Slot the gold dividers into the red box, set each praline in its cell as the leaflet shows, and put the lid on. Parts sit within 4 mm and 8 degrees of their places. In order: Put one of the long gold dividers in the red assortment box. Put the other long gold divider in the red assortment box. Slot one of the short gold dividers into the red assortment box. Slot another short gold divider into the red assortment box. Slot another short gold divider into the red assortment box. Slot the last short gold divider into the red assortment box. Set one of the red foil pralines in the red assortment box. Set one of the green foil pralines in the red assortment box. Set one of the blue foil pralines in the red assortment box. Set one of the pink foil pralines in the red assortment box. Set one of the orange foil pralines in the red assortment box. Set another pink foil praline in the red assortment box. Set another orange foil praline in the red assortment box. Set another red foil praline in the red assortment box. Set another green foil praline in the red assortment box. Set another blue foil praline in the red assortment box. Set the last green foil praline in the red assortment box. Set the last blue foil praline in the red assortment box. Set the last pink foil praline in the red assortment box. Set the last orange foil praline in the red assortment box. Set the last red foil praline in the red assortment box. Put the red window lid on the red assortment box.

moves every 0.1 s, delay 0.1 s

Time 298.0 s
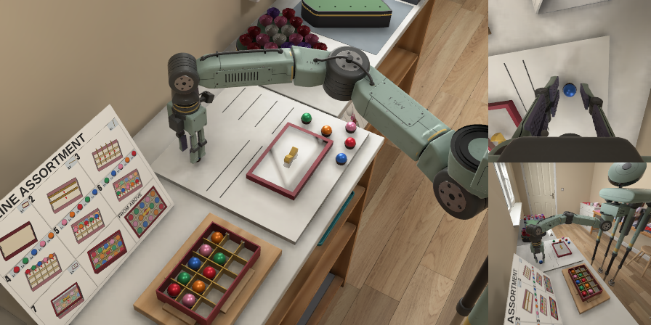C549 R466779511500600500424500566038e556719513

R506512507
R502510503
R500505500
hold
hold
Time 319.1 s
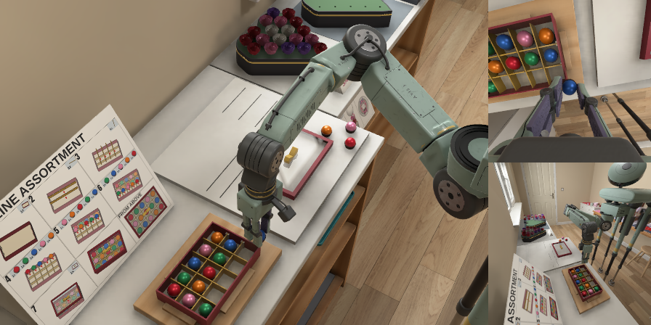C549 R505768438501600501569499573026e561705512

R465500456499504501500e462501462
R467502458500503501500e466503462
R469504461500502501500e470504462
R474508468
R481511477
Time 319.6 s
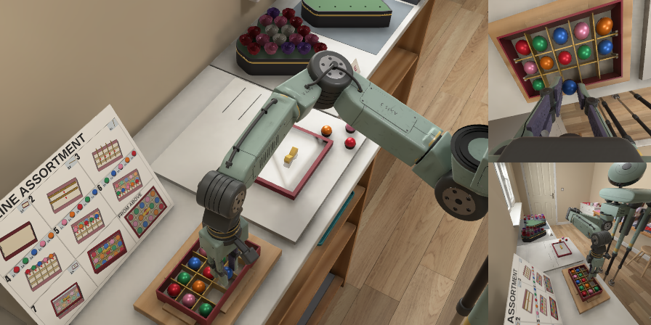C549 R488769416501600500573499569026e541706491

R488515487
R494517495
R498515500
R500510500
hold
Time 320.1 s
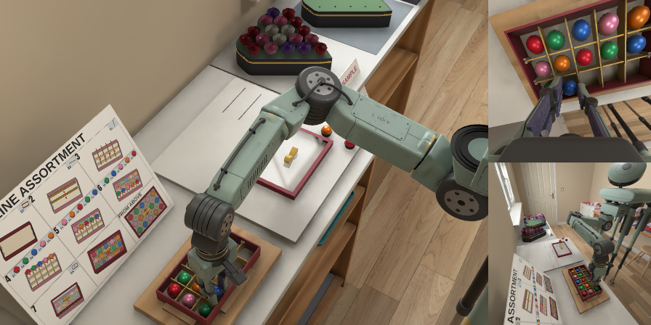C549 R484777411501600500573500569026e535711485

R500501501
hold
hold
R500500500500500500506
hold
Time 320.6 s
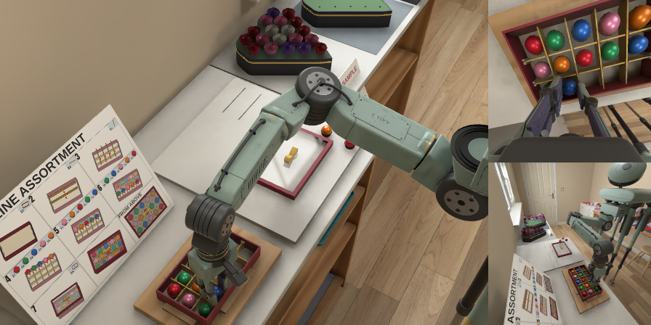C549 R484777411500600500573500569026e535711485

hold
hold
R500499500
R500494500
R501488501e503491500
R504486507
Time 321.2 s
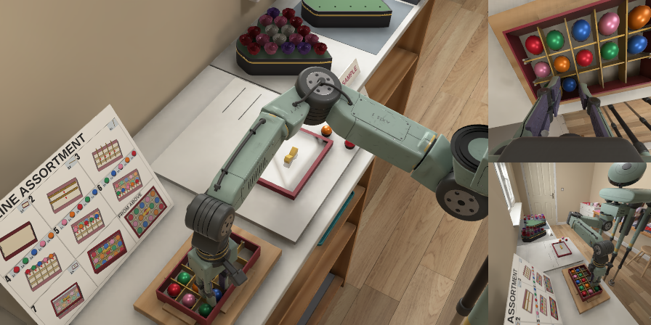C549 R484777411500600500573500569032e535711485

R509488516
R517491529
R524494539e527492536
R528497545e534493541
R529499547e537496540
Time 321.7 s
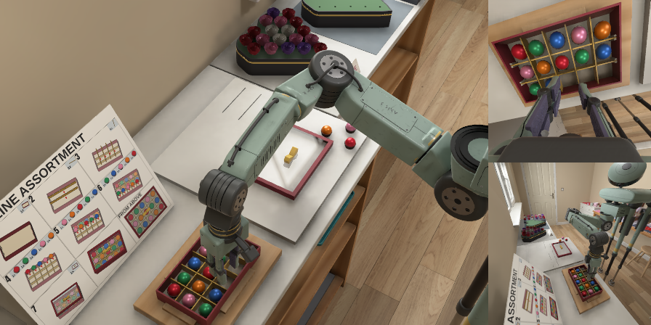C549 R491771422500600500573500569032e544706496

R529500547e539499538
R529500548e542500536
R529500547e544501533
R529501548e547503531
R529501548e549504528
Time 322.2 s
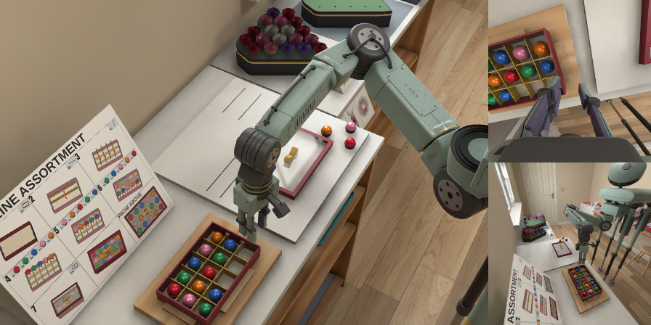C549 R506770448499600500573501569032e566705516

R529501547e550506525
R530500548e552505521
R529500547e553505517
R529500548e554508514
R529500548e554508510
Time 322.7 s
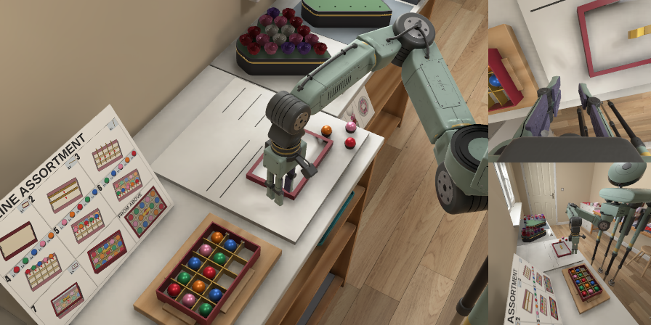C549 R522770473499600500573501569032e594708528

R529500548e553507506
R528500547e550509503
R529501548e550509500
R529501548e545507496
R529500547e542507494
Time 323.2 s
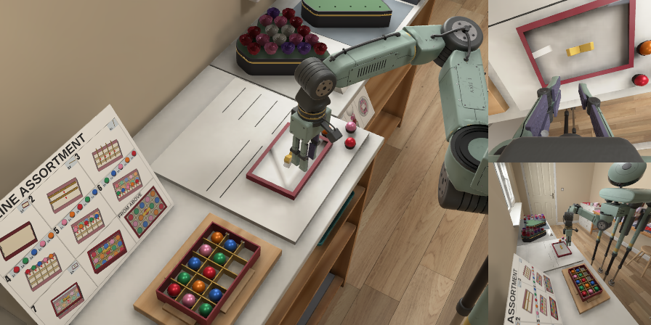C549 R538771499500600500573501569032e623713531

R529500548e540509493
R528500547e536508492
R528500547e532507491
R528501547e528507491
R527503545e525506491
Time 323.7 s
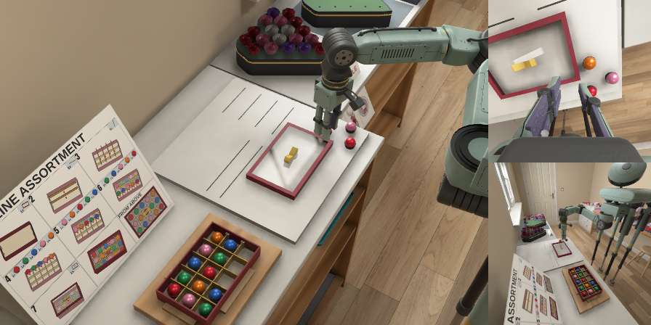C549 R554770525500600500573500569032e644718527

R524506539e518506493
R520509532e513507495
R512512521e509507497
R506514511e504507499
R502512504e502506500
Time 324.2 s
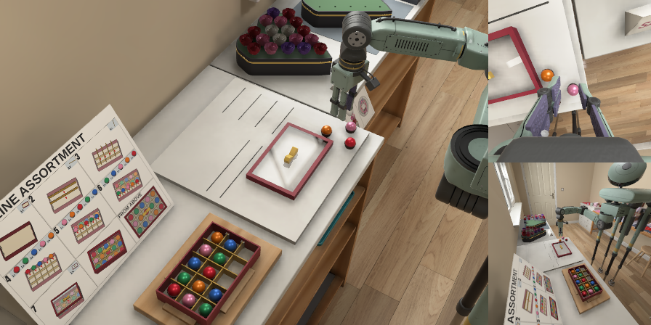C549 R565774543500600500573500569032e653722523

R500507501e501503500
R500504499
hold
hold
hold
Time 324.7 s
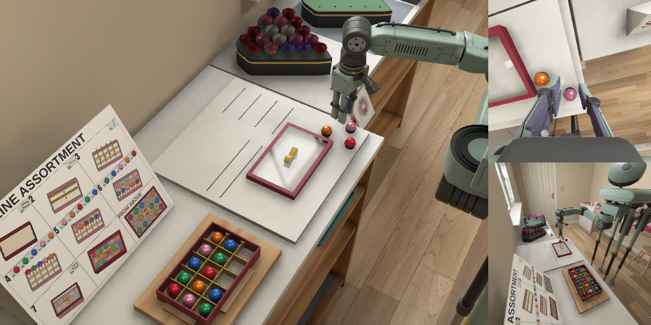C549 R566778544500600500573500569032e654724523

R505501496500500500506
R510502491
R512507488500501501500
R511511488
R507512492499501500500
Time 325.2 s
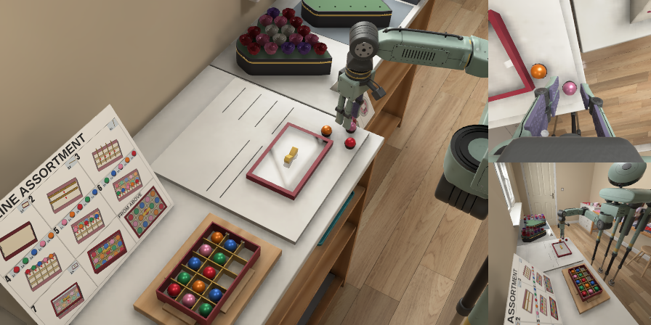C549 R570780541499600500573500568038e658725521

R503509497
R501505500
hold
hold
hold
R499500500500500500486
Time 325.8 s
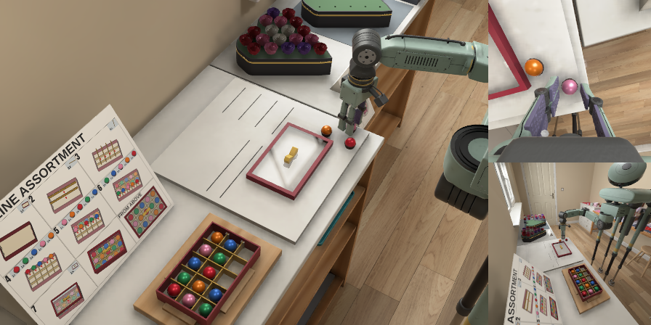C549 R571783539500600500574500567038e660728520

hold
R500500500
hold
hold
hold
R500496500500500500497
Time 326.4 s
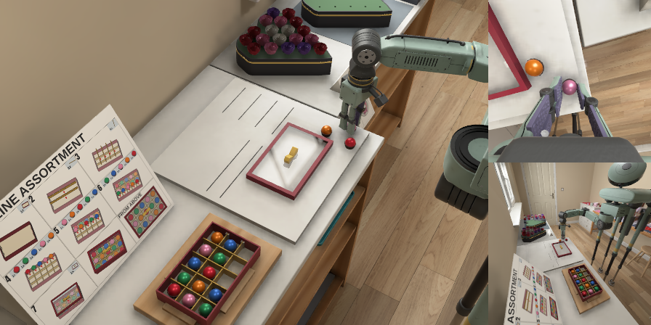C549 R571783539500600500574500567027e660728520

R500490500e498492500
R499484499e497487500
R497478497
R495477493
R491480487
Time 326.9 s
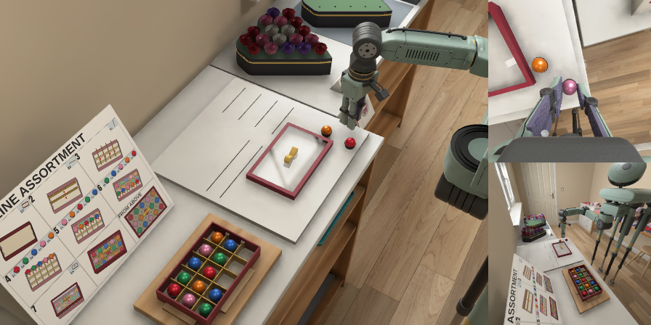C549 R571777539500600500574500567026e659723520

R487484481
R484487476
R480491471e483489507
R477495466e478488508
R473497460e473490510
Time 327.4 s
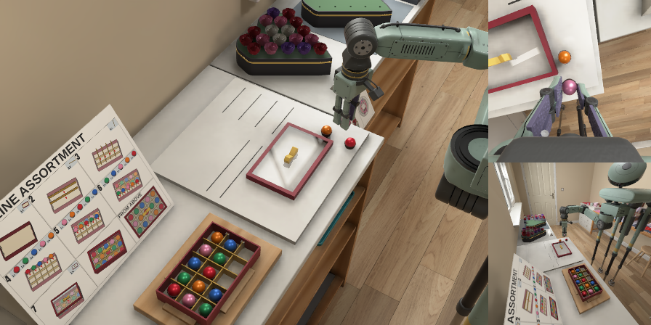C549 R563769528500600500574500567026e653718523

R471499457e467491511
R469500456e462489511
R469500455
R470500456
R469500454
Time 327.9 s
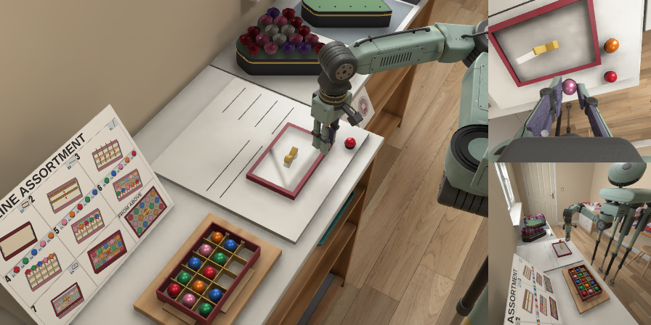C549 R548768505500600500574500567026e635712528

R470500455e450488502
R470500456500499500500e449487499
R470500456e447489496
R469500455e446491493
R469499455e446491489
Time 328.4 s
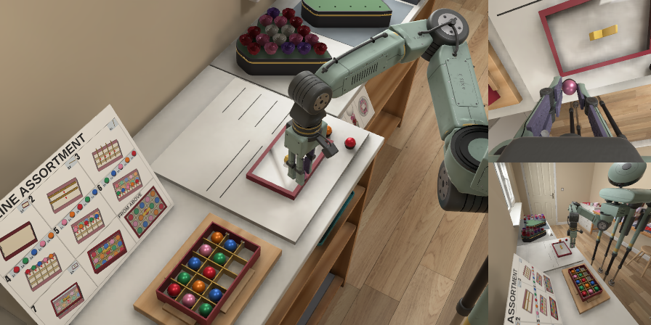C549 R531768481500600501573499568026e607706529

R469500455e447493486
R468500455e444505485
R469500456e445514484
R470500456
R470500456
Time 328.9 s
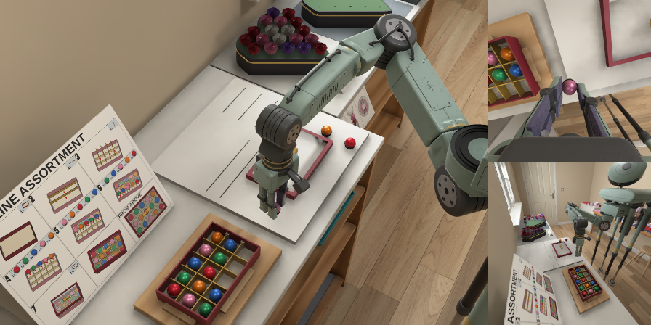C549 R514768456500600500573499568026e576706522

R469500455
R470500456e458499467
R471501457e463497466
R472503459e466500466
R476506465e472504470
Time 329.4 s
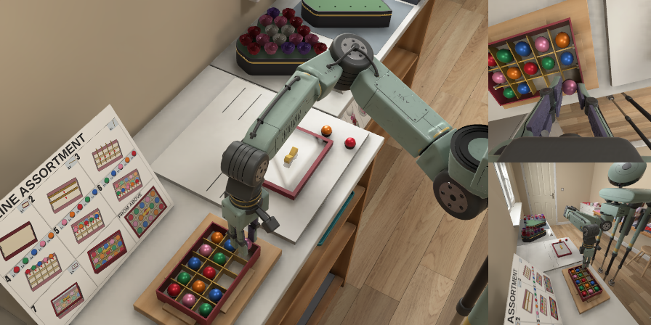C549 R498768432501600500573499568026e552706505

R481510473e479505476
R487513483
R493515492
R498515498
R500512500
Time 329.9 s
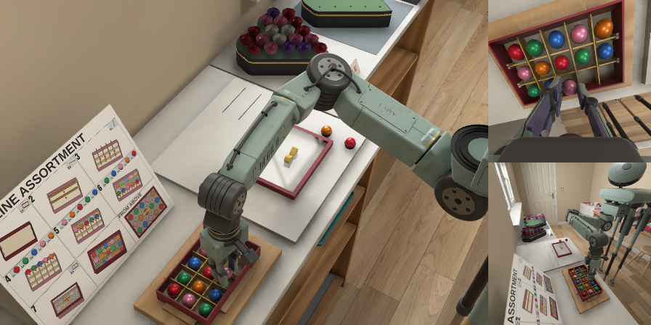C549 R489774419500600500573499568026e541709493

R500507500
hold
hold
hold
R500500501500500500506
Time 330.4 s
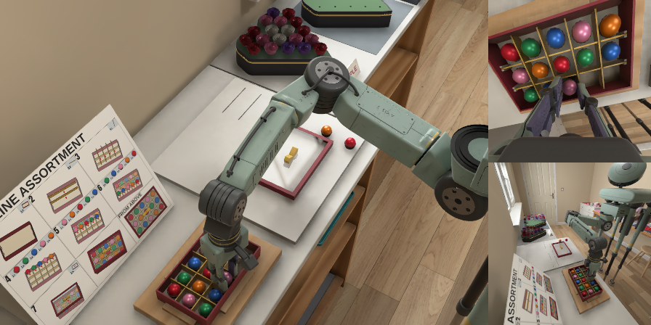C549 R489778419500600500573500568026e540711494

hold
R500500500
hold
R500496500
R500490500
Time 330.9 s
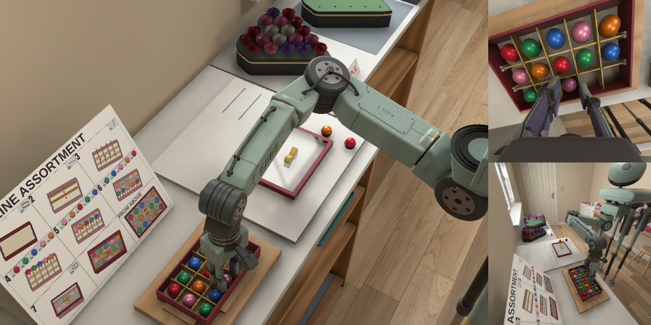C549 R489778419500600500573500568032e540711494

R502487504
R506487512
R512489524e518492520
R518493537e528492530
R523496547e535496536
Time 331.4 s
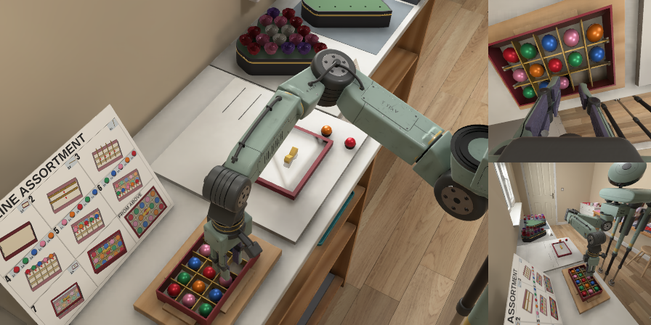C549 R492772425500600500573500568032e545708498

R525498551e540500538
R525499551e542502535
R525500551e544504533
R524500550e545503529
R525501551500499499500e547504526
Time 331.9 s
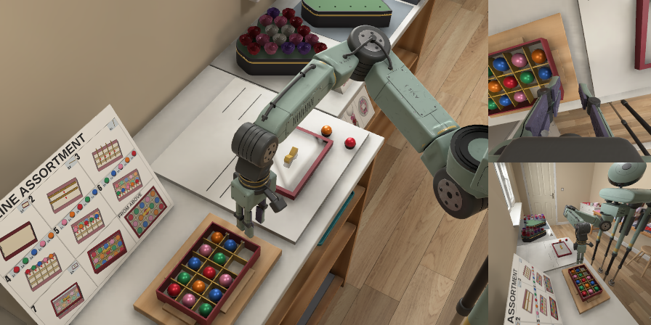C549 R505770451499600500573501568032e567708517

R525501550e548504522
R525500552e551505520
R524500550e547506515
R525500551e548506512
R525500551e547507509
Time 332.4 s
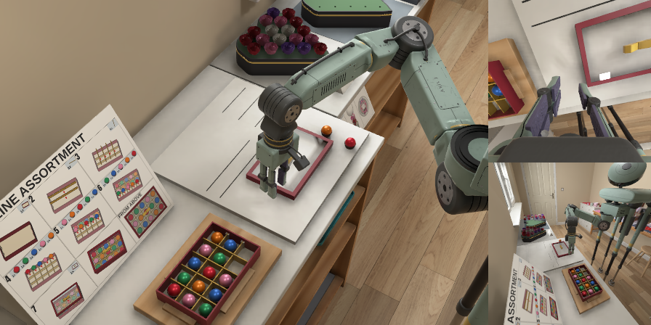C549 R518770479499600499573501569032e594711529

R525500552e546507506
R524500550e543507503
R525500551e541508501
R526500552e540507499
R525500551e536505497
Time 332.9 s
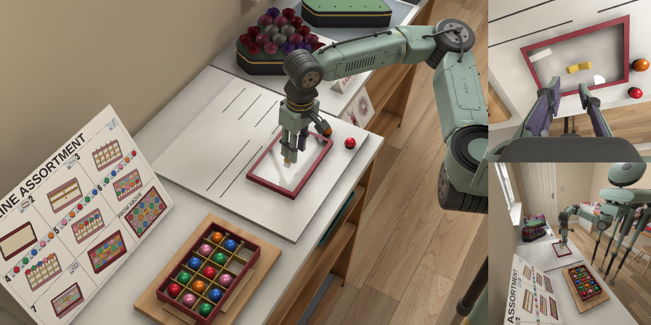C549 R532770506500600499573501569032e619715532

R524501550e531505496
R524502550e527507496
R522504546501500500500e523506496
R519507538e516507497
R514511528e511508498
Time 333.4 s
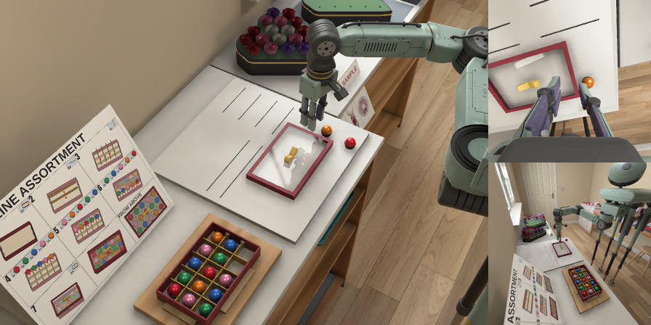C549 R545771533500600499573501569032e635719530

R508514517e507507499
R503513508e502505500
R501510503
R500506500
hold
